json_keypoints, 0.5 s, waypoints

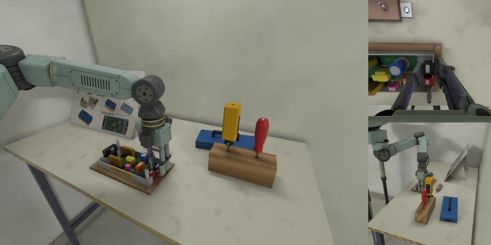R 604 -62 832, 1 0 -100, 1 -100 0, 33. Base. Camera 274 -333 1182, 80 42 -43, 46 -89 -3
{"arm": {"points": [603.6, -62.1, 952.4, 604.3, -35.6, 832.5, 604.7, -88.3, 832.4]}, "base": [0.0, 0.0, 0.000]}

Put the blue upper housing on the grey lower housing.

{"arm": {"points": [628.6, -75.0, 1004.5, 633.3, -49.1, 884.5, 626.3, -101.4, 884.5]}, "base": [-0.2, 0.1, 0.000]}
